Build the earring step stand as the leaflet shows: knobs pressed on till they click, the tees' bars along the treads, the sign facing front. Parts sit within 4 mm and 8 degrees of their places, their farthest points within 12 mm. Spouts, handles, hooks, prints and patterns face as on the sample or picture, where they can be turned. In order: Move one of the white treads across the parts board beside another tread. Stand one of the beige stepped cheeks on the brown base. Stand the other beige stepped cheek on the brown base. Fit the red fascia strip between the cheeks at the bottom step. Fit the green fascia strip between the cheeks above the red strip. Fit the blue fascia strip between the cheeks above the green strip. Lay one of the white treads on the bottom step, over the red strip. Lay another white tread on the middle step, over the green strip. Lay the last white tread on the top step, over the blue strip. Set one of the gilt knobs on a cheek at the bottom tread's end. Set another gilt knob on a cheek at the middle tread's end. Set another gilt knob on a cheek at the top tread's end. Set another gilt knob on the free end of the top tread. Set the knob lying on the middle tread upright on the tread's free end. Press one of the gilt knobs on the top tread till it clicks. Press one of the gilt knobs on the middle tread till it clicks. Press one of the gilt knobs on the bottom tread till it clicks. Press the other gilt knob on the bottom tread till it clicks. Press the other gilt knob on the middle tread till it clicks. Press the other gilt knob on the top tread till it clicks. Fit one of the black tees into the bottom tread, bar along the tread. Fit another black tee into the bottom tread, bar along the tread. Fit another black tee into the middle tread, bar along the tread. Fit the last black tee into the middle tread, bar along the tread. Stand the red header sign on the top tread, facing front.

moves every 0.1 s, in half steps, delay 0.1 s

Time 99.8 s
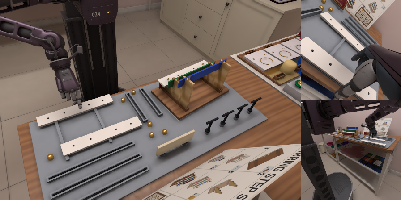C546 R442634380500600501550501413052t513495605i513583606m505537562r492534555l482533550e367568407

R496520499
R500508500
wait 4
R502500501
R504500501
hold
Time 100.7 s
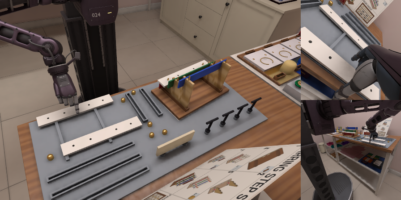C546 R441638379500600500550500414052t513495605i513583606m505537562r492534555l482533550e365570408

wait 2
Rt504505500i503503499
Rt503515502
Rt503516501i504503499
Rt501515501
Rt501510500i502503499
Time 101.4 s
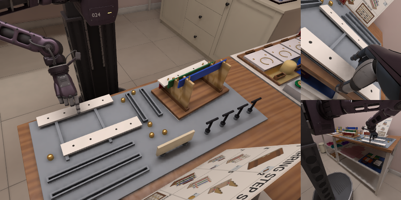C546 R441638379500600500550500414040t516507606i516583606m505537562r492534555l482533550e366570408

Rt501507499
hold
Rt500503499i500503499
Rt500503499
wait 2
R500506500498502500500t500501500
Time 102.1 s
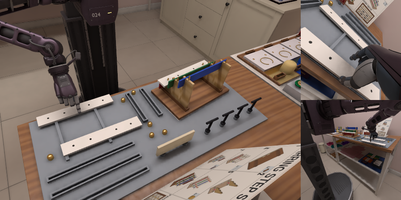C546 R441638379500600500550500414026t517521605i518582606m505537562r492534555l482533550e366570408

R498512500498504500500
R498514500
R500512500
R502514501
R502516501
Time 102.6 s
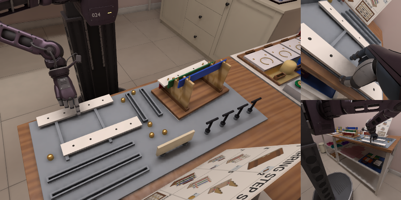C546 R440641379500600499549500413026t517521605i518582606m505537562r492534555l482533550e366571408

R500510502
hold
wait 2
Rt500498500
Rt499507500
hold
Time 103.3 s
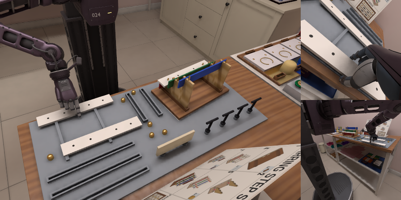C546 R440643379500600500549500413027t517521605i518583606m505537562r492534555l482533550e367572407

Rt500508500i500503499
Rt501509499
Rt501511497
Rt501512497
Rt502512497i501501500
